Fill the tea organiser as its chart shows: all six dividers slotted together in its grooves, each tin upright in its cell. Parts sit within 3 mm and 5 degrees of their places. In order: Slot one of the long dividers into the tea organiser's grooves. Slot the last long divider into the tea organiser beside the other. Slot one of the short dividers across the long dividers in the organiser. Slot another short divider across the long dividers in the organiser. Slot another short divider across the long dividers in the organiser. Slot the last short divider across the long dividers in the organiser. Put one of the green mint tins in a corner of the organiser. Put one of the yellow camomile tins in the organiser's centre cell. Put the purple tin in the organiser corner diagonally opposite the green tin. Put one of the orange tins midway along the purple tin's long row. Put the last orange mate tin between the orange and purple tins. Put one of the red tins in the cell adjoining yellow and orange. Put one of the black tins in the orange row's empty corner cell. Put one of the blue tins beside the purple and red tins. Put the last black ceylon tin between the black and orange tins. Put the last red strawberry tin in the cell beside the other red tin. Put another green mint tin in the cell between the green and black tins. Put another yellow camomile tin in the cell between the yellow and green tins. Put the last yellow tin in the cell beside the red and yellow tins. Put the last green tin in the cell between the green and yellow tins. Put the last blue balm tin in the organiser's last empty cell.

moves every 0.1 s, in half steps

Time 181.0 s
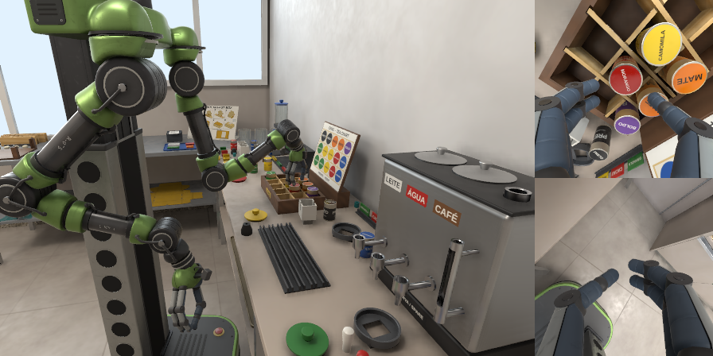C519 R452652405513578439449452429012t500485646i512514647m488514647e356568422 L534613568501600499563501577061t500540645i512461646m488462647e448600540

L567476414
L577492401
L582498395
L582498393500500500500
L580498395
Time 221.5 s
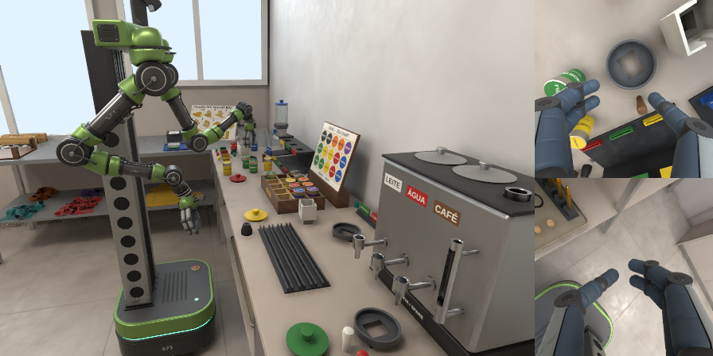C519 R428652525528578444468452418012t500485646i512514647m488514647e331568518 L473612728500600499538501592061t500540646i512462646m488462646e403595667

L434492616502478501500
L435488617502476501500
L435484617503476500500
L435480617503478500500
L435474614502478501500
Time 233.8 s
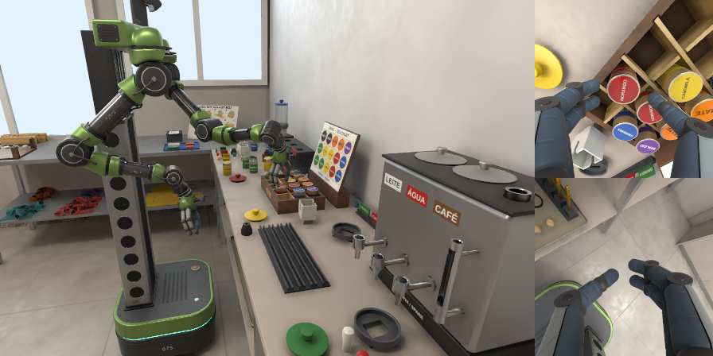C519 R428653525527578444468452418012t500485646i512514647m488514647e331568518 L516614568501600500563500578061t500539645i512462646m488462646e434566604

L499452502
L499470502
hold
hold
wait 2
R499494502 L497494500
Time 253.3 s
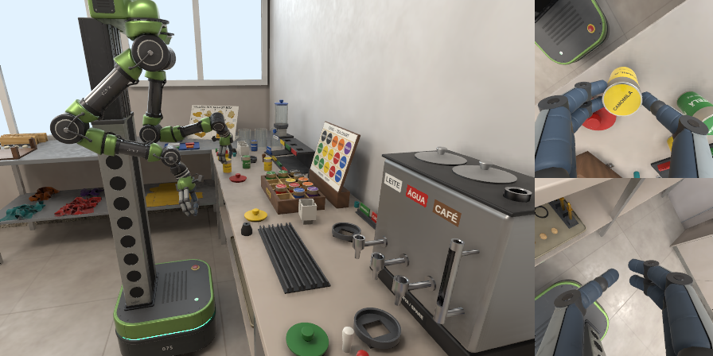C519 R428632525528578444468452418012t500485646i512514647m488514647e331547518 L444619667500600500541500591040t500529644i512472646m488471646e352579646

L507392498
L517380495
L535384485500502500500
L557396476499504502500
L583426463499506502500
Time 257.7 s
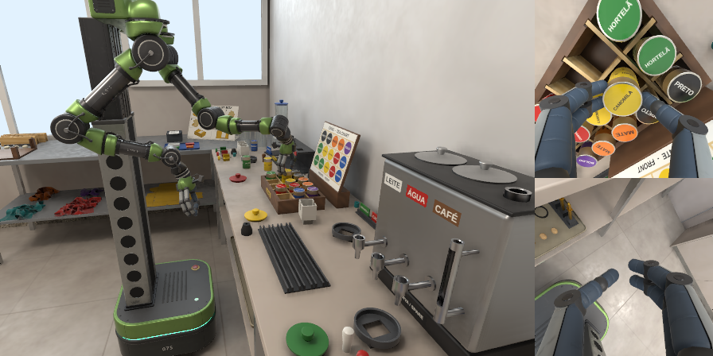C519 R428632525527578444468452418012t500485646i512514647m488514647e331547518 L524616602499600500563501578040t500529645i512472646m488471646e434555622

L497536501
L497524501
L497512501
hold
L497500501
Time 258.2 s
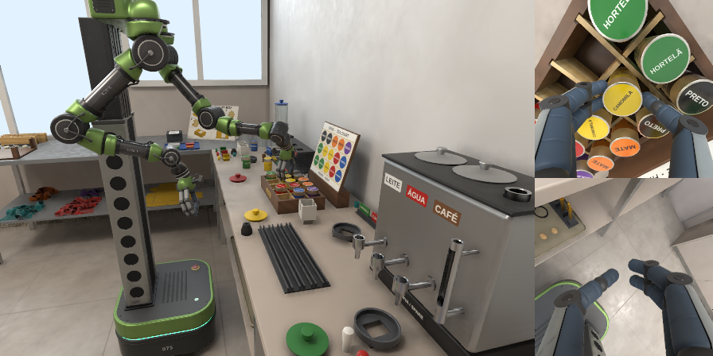C519 R428632525527578444468452418012t500485646i512514647m488514647e331547518 L524622602499600500563501578040t500529645i512472646m488471646e434555622

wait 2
L497502501t500493499i500506499m500506499
L497504501t500501500i500501500m500501500
L497502501t500501500i500498500m500498500
L497500501t500502500i500497500m500497500
L499496502t500503500i500496500m500496500
L499494502t500508500i500492500m500493500
L497490501t500508500i500492500m500493500
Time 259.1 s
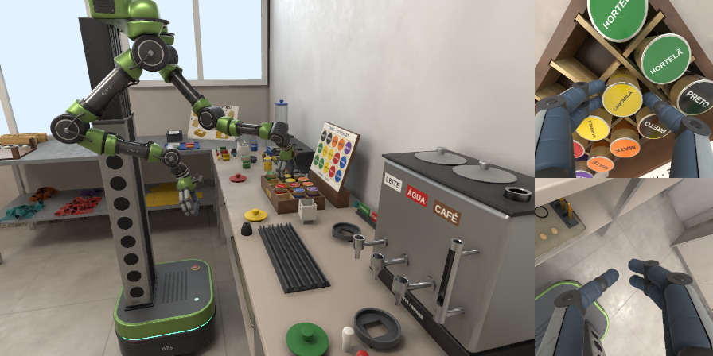C519 R428632525527578444468452418012t500485646i512514647m488514647e331547518 L524622602499600500563501578050t500534645i512467647m488466646e434555622

L497488501
L497478501
L497468503
L493454521
L487446544500498500500
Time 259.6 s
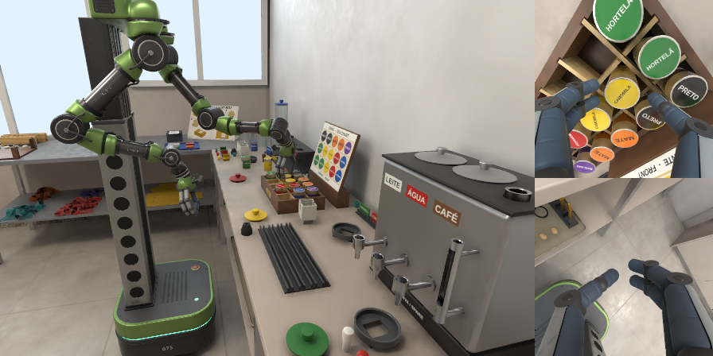C519 R428632525527578444468452418012t500485646i512514647m488514647e331547518 L524617603499600500563500578061t500539645i512461647m488461646e433556623

L477458577500494500500
L470476604500490500500
L465492623500484500500
L465496630500480500500
L465498630500476500500
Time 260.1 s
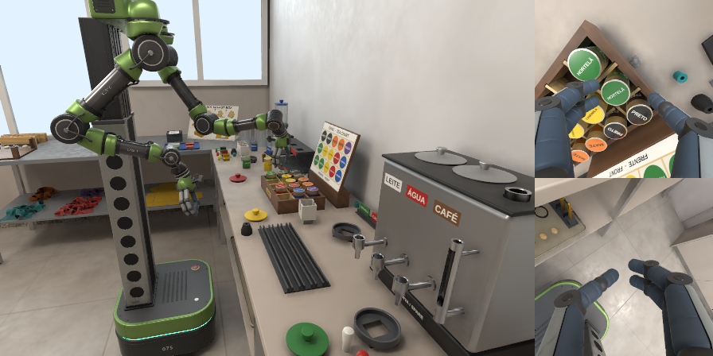C519 R428632525527578444468452418012t500485646i512514647m488514647e331547518 L518612625499600500556501583061t500539645i512461647m488461646e426565633

L465498630502474501500
L463500629502474501500
L463500629502474501500
L463500629500474500500
L466498628500474500500
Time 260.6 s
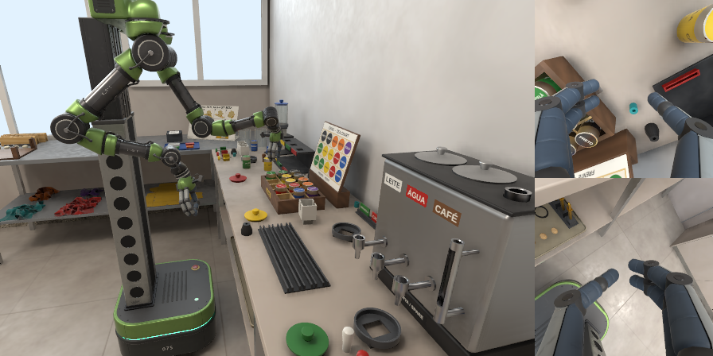C519 R428632525527578444468452418012t500485646i512514647m488514647e331547518 L511612653500600500539501592061t500539645i512461647m488461646e420570644

L463498629502474501500
L466498628502476501500
L466500622502476501500
L470502610501478498500
L477508585501482498500
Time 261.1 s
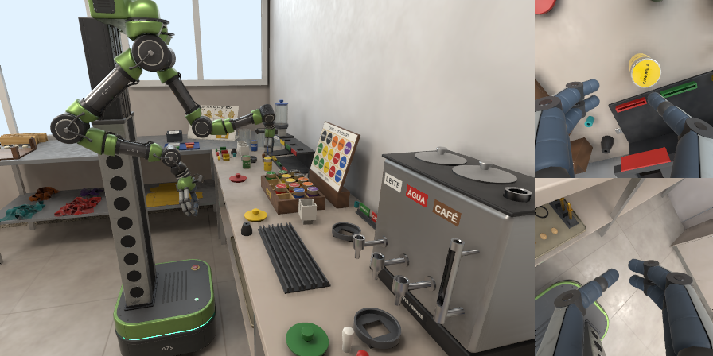C519 R428632525527578444468452418012t500485646i512514647m488514647e331547518 L504612680500600499521501598061t500539645i512461647m488461646e416571652

L482514557502488501500
L490512528502494501500
hold
hold
L498500499
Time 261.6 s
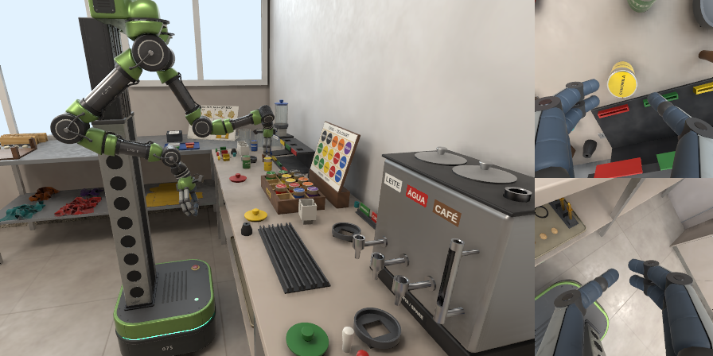C519 R428632525527578444468452418012t500485646i512514647m488514647e331547518 L502614687500600500516500599061t500539645i512461647m488461646e416571655

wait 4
L499498497
hold
hold
hold
L498510499
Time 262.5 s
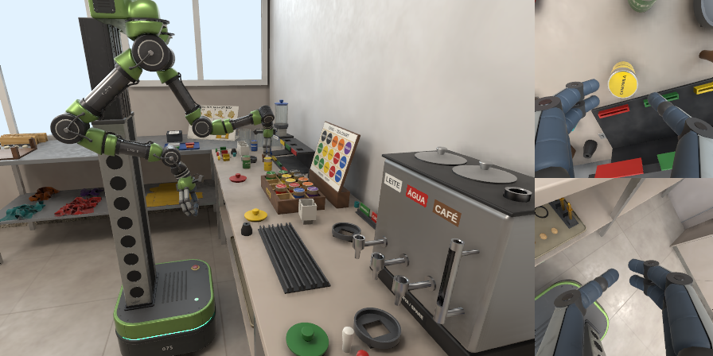C519 R428632525527578444468452418012t500485646i512514647m488514647e331547518 L502614687500600500516500599061t500539645i512461647m488461646e415572655

L497522501
L496536501
L496540501
L498538499
L498532499
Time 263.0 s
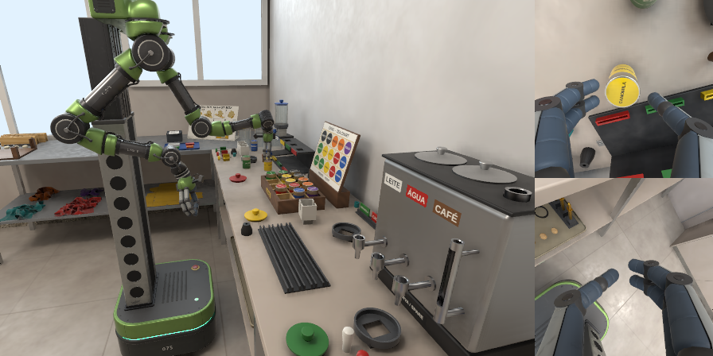C519 R428632525527578444468452418012t500485646i512514647m488514647e331547518 L502621687499600500516500599061t500539645i512461647m488461646e415572654

L498520499
hold
hold
hold
L498500499t500496500i500504500m500504500
L498502499t500488500i500512500m500512500
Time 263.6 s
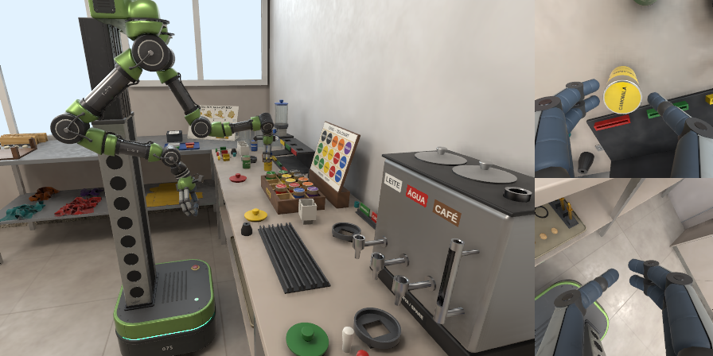C519 R428632525527578444468452418012t500485646i512514647m488514647e331547518 L502624687500600500516500599060t500539645i512462647m488462646e414572654

L498504499i500512500m500512500
L498504499t500489500i500512500m500512500
L497500501t500498500i500502500m500502500
L497496501t500492498i500505499m500505499
L497484501t500486496i500510497m500509497
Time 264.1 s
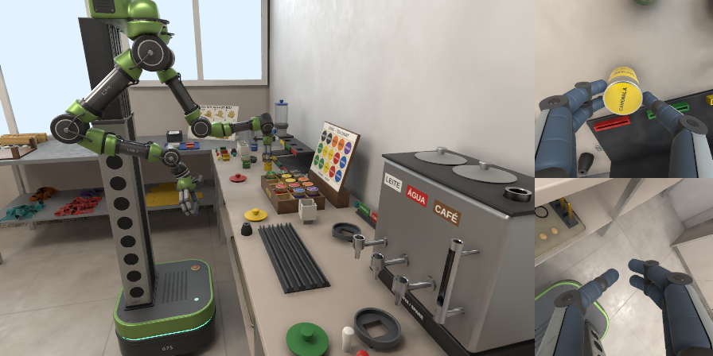C519 R428632525527578444468452418012t500485646i512514647m488514647e331547518 L502624687500600500516500599041t500529645i512471647m488471647e414572654

L498466499t500486496i500511497m500510497
L500438500t500484496i500513497m500513497
L499416496
L501400479500502500500t500485496
L503398456500506500500
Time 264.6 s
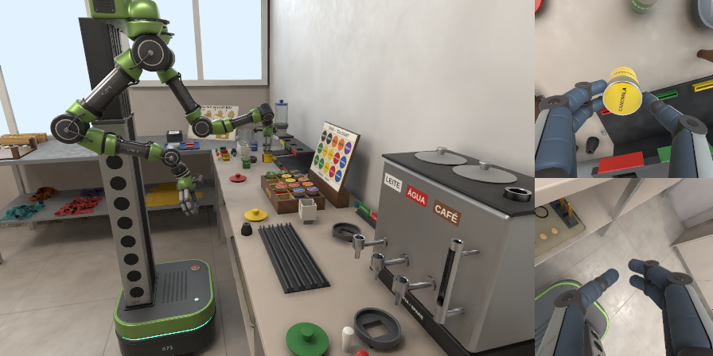C519 R428632525527578444468452418012t500485646i512514647m488514647e331547518 L502609685500600500517500599040t500528645i512471647m488471647e415572654

L506416424500510500500
L508440399500514500500
L509464382500518500500
L511478377500518500500
L512488375498518499500
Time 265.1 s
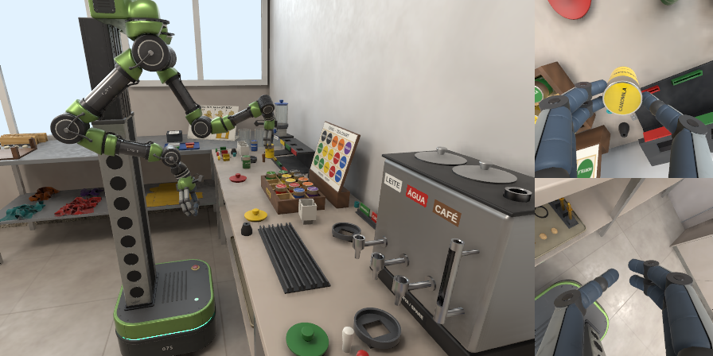C519 R428632525527578444468452418012t500485646i512514647m488514647e331547518 L504598663500600501528499596040t500528645i512471647m488471647e418571647

L510492374498518499500
L510492374498518499500
L511492372500518500500
L513492373500518500500
L512492375500518500500
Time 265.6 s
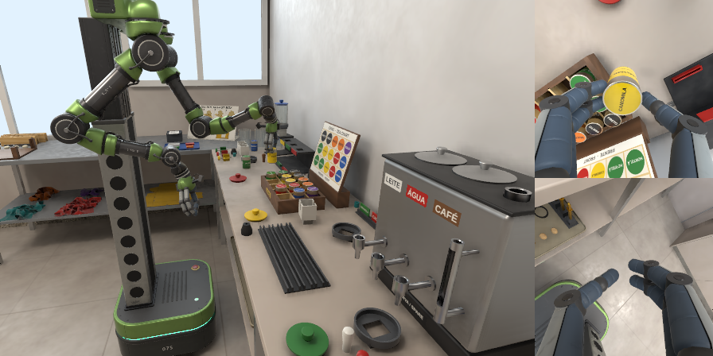C519 R428632525527578444468452418012t500485646i512514647m488514647e331547518 L507597635500600501541499591040t500528645i512471647m488471647e420569638

L510492374498518499500
L510490374498520499500
L510492374498520499500
L512492375500518500500
L512492375500518500500
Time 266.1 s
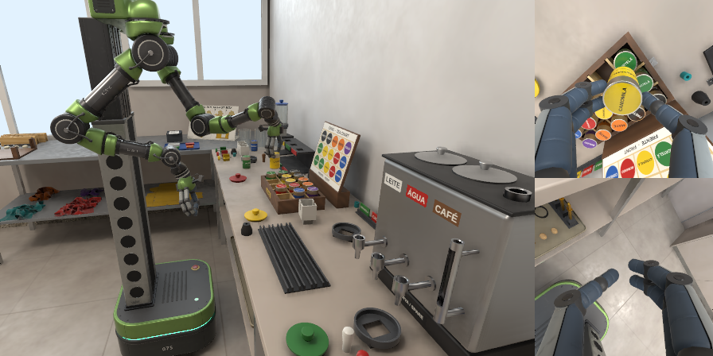C519 R428632525527578444468452418012t500485646i512514647m488514647e331547518 L510596607500600501553499585040t500528645i512471647m488471647e424564626

L511492377498518499500
L509496382498518499500
L509504397498516499500
L505516425
L503526456498506499500
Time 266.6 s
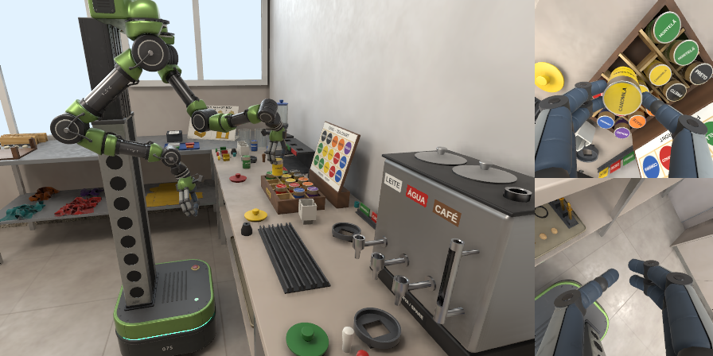C519 R428632525527578444468452418012t500485646i512514647m488514647e331547518 L513597585500600501562499578040t500528645i512471647m488471647e428557615

L500522483
hold
hold
hold
L497498501
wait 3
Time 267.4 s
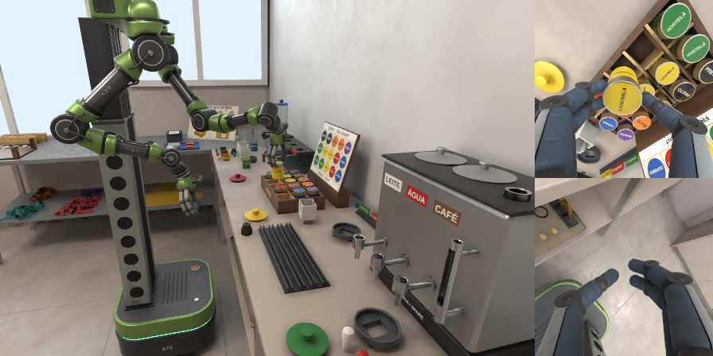C519 R428632525527578444468452418012t500485646i512514647m488514647e331547518 L513599583500600500563500578040t500528645i512471647m488471647e428557614

L497498503
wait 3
L499512502499500502500
L499528502
L499548504
L499562504499500502500
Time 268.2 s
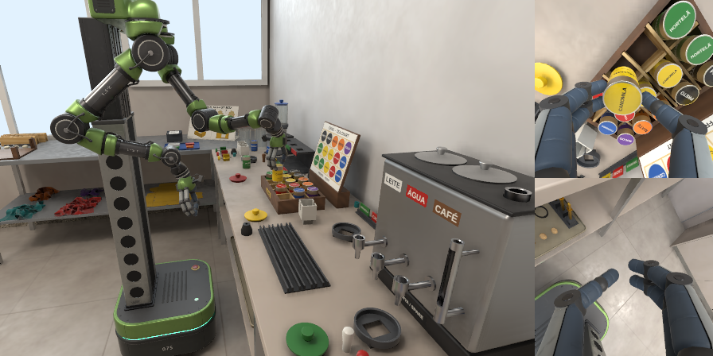C519 R428632525527578444468452418012t500485646i512514647m488514647e331547518 L513604584499600500563501578040t500528645i512471647m488471647e428557614

L497570503
L497570501
L497564501
L497552501
L497538501
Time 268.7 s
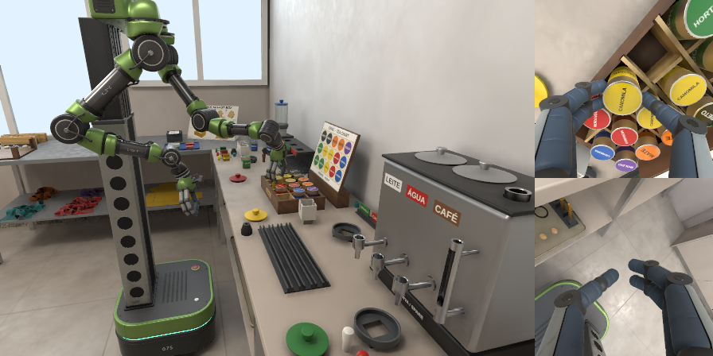C519 R428632525527578444468452418012t500485646i512514647m488514647e331547518 L513618584498600500563501578040t500528645i512471647m488471647e429557614

L497524501
L499512502
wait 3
L497502501t500489498i500510498m500509498
Lt500496499i500503499m500503499
Lt500501500i500499500m500499500
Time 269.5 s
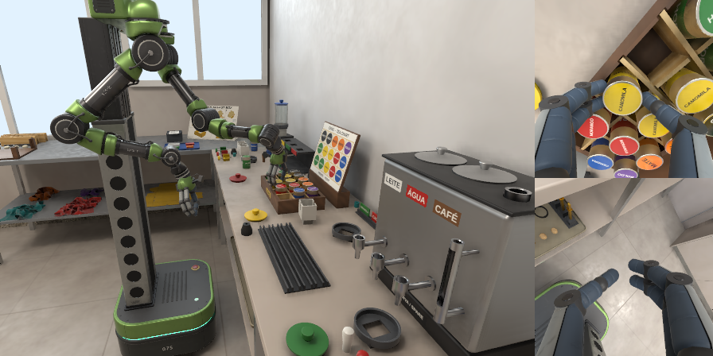C519 R428632525527578444468452418012t500485646i512514647m488514647e331547518 L513622584499600500563501578042t500530645i512470647m488470646e429556614

L497498501t500502500i500498500m500498500
L497496501t500503500i500497500m500497500
L497494501t500504500i500496500m500496500
L497492501t500509500i500492500m500492500
L497490503
L497480503
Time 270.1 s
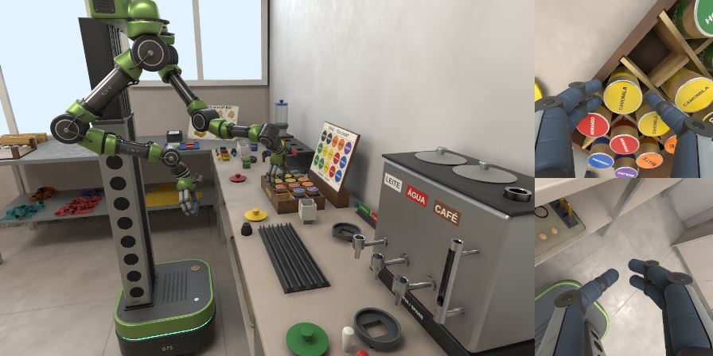C519 R428632525527578444468452418012t500485646i512514647m488514647e331547518 L513621584499600500563501578058t500538645i512463647m488463647e429557614

L497466501
L499440502
L499422510
L499430546500494500500
L495452587500490500500
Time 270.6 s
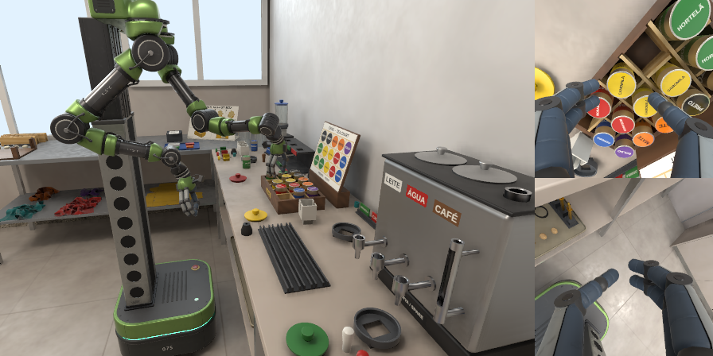C519 R428632525527578444468452418012t500485646i512514647m488514647e331547518 L513609586499600500562501578061t500540645i512461647m488461646e428558616

L492478620500486500500
L490490630500484500500
L485496633500484500500
L482498631503484499500
L475498631503484499500
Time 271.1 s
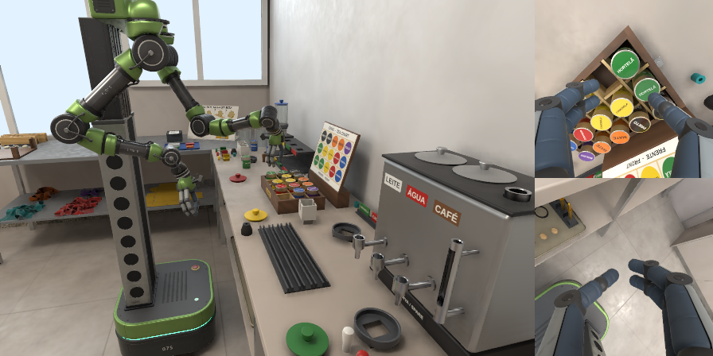C519 R428632525527578444468452418012t500485646i512514647m488514647e331547518 L511606613499600499553501585061t500540645i512461647m488461646e423566629

L471500632502482501500
L465500630500482500500
L461500628500484500500
L456498626500484500500
L450498624502484501500
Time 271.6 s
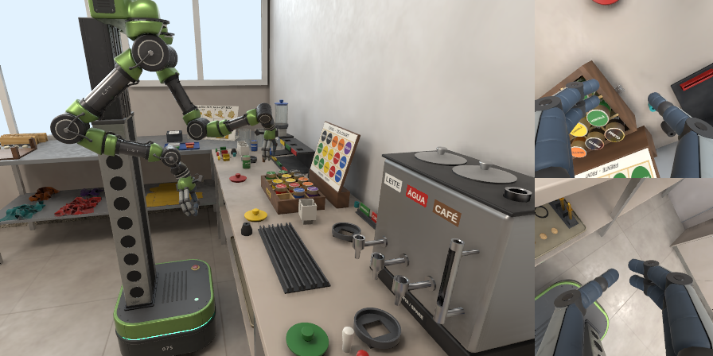C519 R428632525527578444468452418012t500485646i512514647m488514647e331547518 L504606641499600499542501591061t500540645i512461647m488461646e415572640

L447498621503484499500
L443500620503484499500
L437500618502484501500
L432500614502484501500
L429498613500484500500
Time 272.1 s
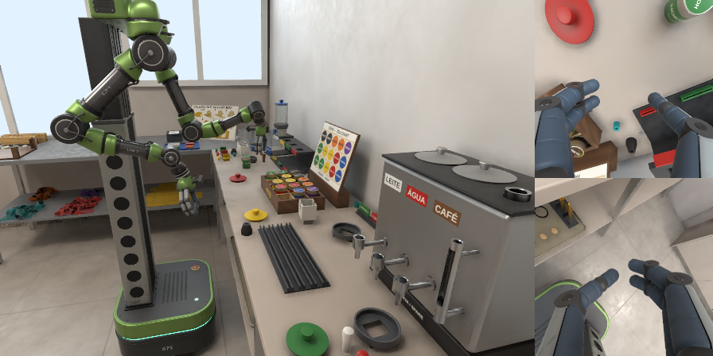C519 R428632525527578444468452418012t500485646i512514647m488514647e331547518 L491606667500600500530500595061t500540645i512461647m488461646e404577648

L426498610500484500500
L422498608502484501500
L421502604502486501500
L425514592502486501500
L434526579503488499500
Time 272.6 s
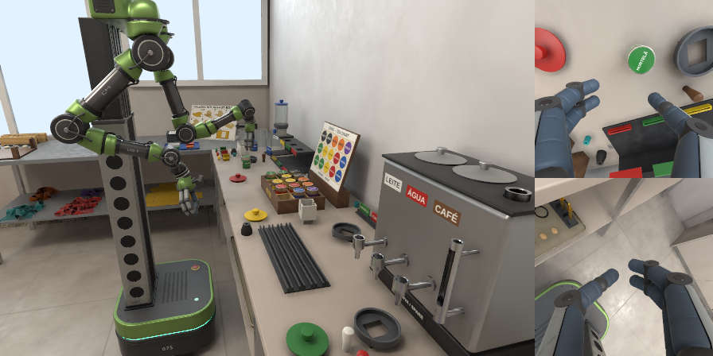C519 R428632525528578444468452418012t500485646i512514647m488514647e331547518 L475607690500600499519501598061t500540645i512461647m488461646e393579652

L454538552502492501500
L475542529
L490530509
hold
hold
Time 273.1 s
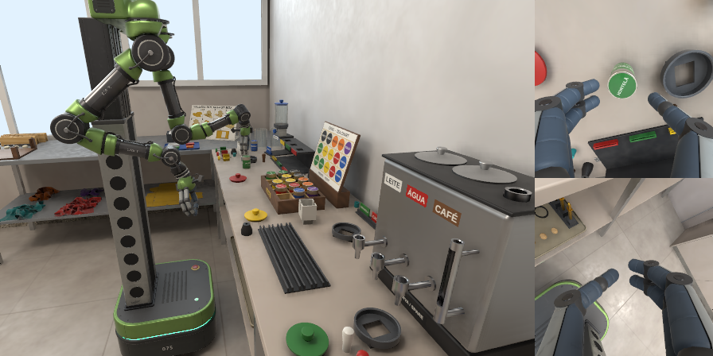C519 R428632525528578444468452418012t500485646i512514647m488514647e331547518 L469614697500600500516500599061t500540645i512461647m488461646e388580652

L500500500
hold
L500502500
L500510500
L501522498
L501534498
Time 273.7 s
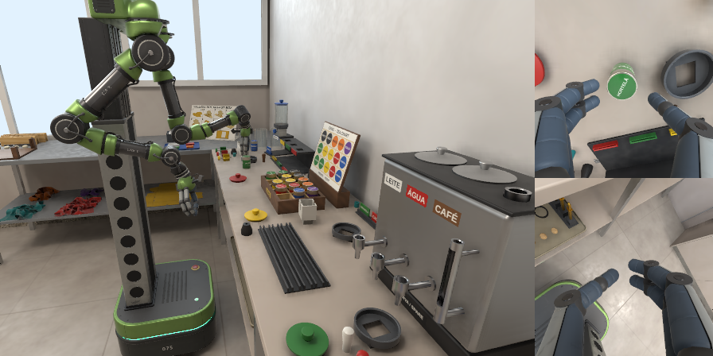C519 R428632525528578444468452418012t500485646i512514647m488514647e331547518 L469615697500600500516500599061t500540645i512461647m488461646e388580652

L501542498
L500540500
L500534500
L500520500
hold
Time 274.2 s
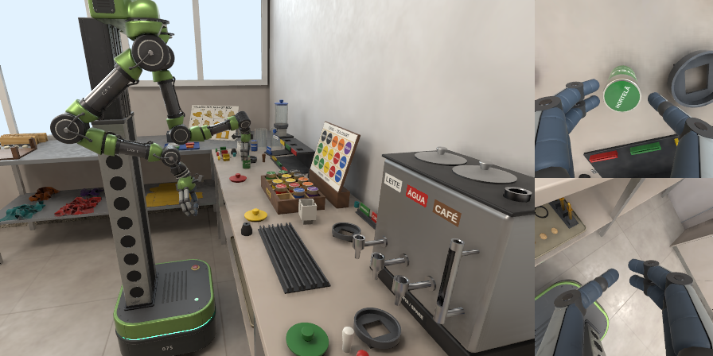C519 R428632525528578444468452418012t500485646i512514647m488514647e331547518 L469623697500600500516500599061t500540645i512461647m488461646e386580652

L498502499
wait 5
L501500498
hold
hold
hold
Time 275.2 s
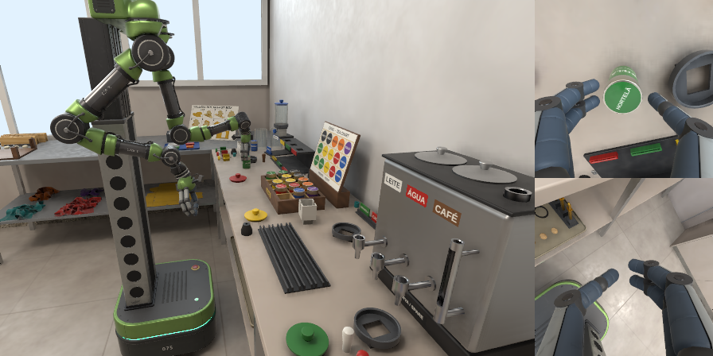C519 R428632525528578444468452418012t500485646i512514647m488514647e331547518 L470624697500600500516500599061t500540645i512461647m488461646e386581651

L500500500t500496500i500504500m500504500
L500502500t500488500i500512500m500512500
L500504500t500488500i500512500m500512500
L498504499t500489500i500512500m500512500
L498502499t500498499i500502499m500501499
L498496499t500493498i500506498m500504498
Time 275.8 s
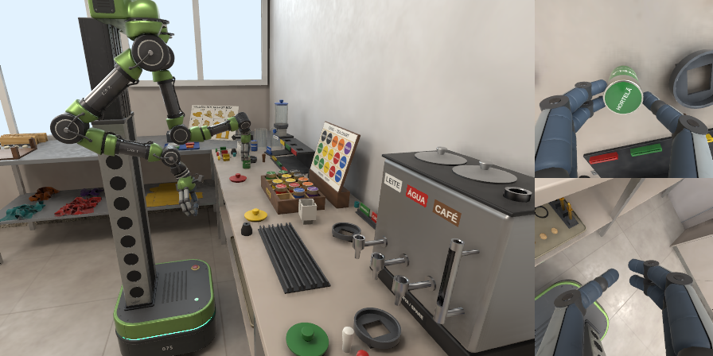C519 R428632525528578444468452418012t500485646i512514647m488514647e331547518 L470624697500600500516500599042t500530646i512471647m488472647e386580651

L498482499t500487496i500510497m500508497
L500460500t500486496i500511497m500509498
L500430500t500485496i500512497m500511498
L501406498i500513497
L510386489
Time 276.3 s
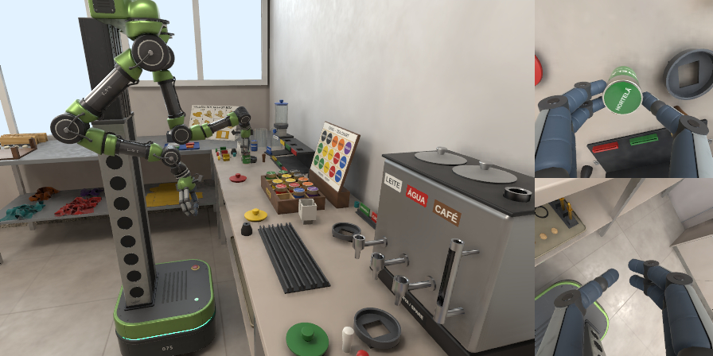C519 R428632525528578444468452418012t500485646i512514647m488514647e331547518 L470614697500600500516500599040t500529644i512471646m488472646e388580652

L521382476500504500500
L544400452500508500500
L565428430500512500500
L580460410500514500500
L586482399500516500500
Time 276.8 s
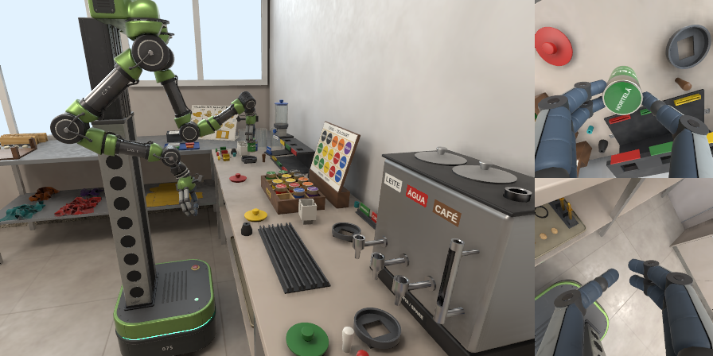C519 R428632525528578444468452418012t500485646i512514647m488514647e331547518 L480595686500600501522499598040t500529644i512471646m488472646e400578653

L585494392498518499500
L580498388498518499500
L570498385498520499500
L565498381500520500500
L558498378500520500500
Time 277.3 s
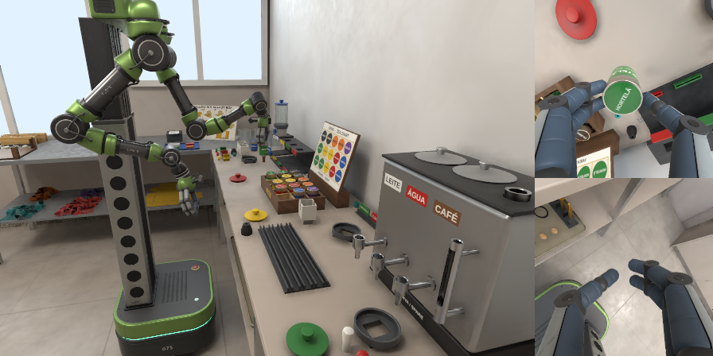C519 R428632525527578444468452418012t500485646i512514647m488514647e331547518 L497595662500600501535500594040t500529644i512471646m488472646e412573646

L553498374499518497500
L543498371499518497500
L536498368498520499500
L528498366498520499500
L524496366498520499500
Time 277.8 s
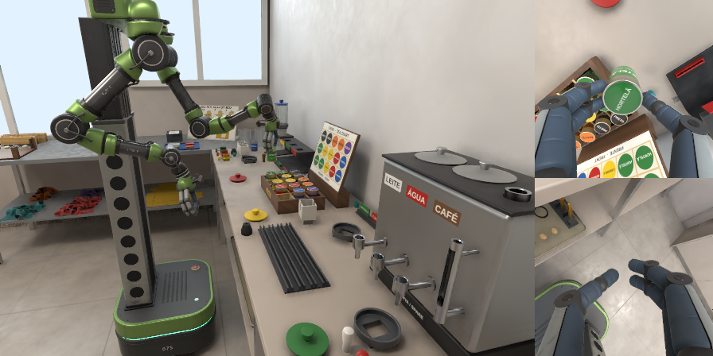C519 R428632525527578444468452418012t500485646i512514647m488514647e331547518 L507595633500600501549499587040t500529644i512471646m488472646e420569636

L515498366498520499500
L509498365500520500500
L503502372500518500500
L498506385498516499500
L497518418498512499500
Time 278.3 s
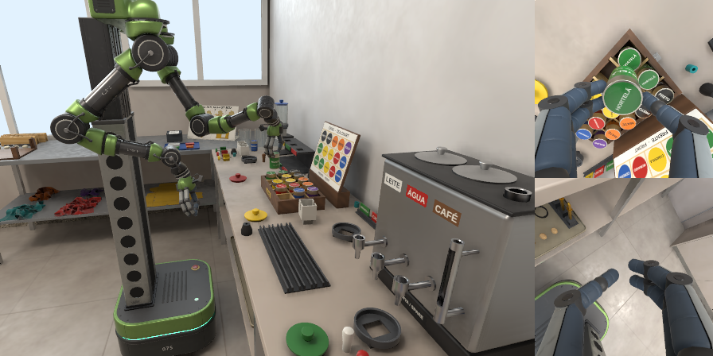C519 R428632525527578444468452418012t500485646i512514647m488514647e331547518 L510595605500600501560499580040t500529644i512471646m488472646e424564625

L497530454
L498526482
hold
hold
hold
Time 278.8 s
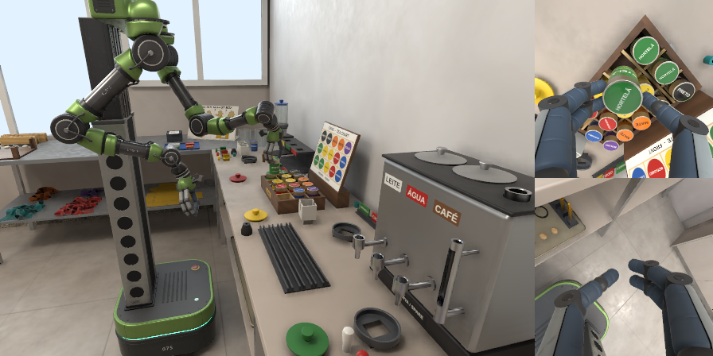C519 R428632525527578444468452418012t500485646i512514647m488514647e331547518 L510600598500600500563500578040t500529644i512471646m488472646e423563622

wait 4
L497498503
hold
hold
hold
L498512499
L498528499499500502500
L498548499
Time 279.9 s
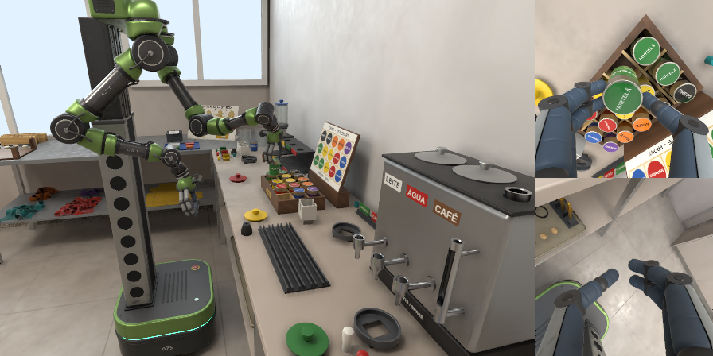C519 R428632525527578444468452418012t500485646i512514647m488514647e331547518 L509602598500600500563500578040t500529644i512471646m488472646e423564623

L499562502
L499570502
L497572501
L497564501
L497552501
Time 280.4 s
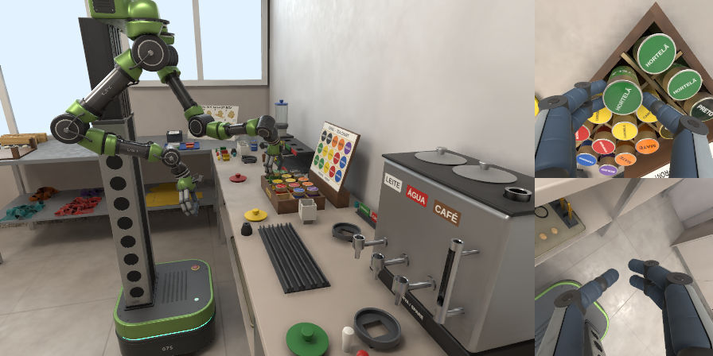C519 R428632525527578444468452418012t500485646i512514647m488514647e331547518 L510616598499600500563501578040t500529644i512471646m488472646e422565623

L497536501
L497524501
L497514501
hold
hold
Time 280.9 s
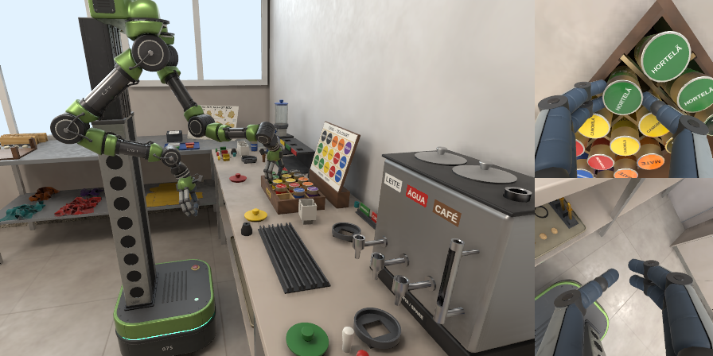C519 R428632525527578444468452418012t500485646i512514647m488514647e331547518 L510622598499600500563501578040t500529644i512471646m488472646e422565623

hold
L499500502t500493499i500507499m500506499
L499502502t500499500i500501500m500501500
L499500502t500501500i500498500m500498500
L497498501t500503500i500497500m500497500
L497496501t500504500i500496500m500496500
L497494501t500508500i500493500m500492500
L499492502
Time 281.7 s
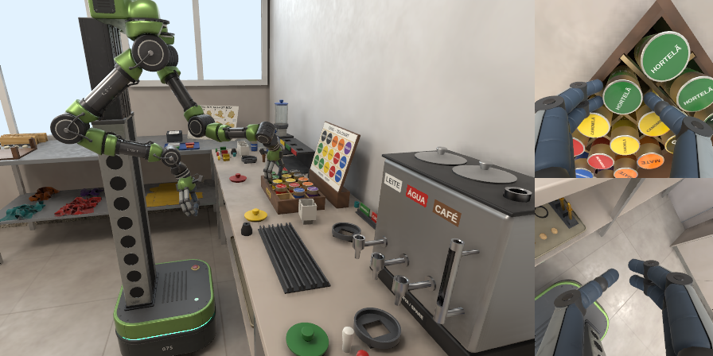C519 R428632525527578444468452418012t500485646i512514647m488514647e331547518 L510621598499600500563501578054t500536645i512464647m488465646e422565623

L499490502t500505501m500494500
L497484501t500503501m500497500
L497474501
L497458501i500499500
L499444502
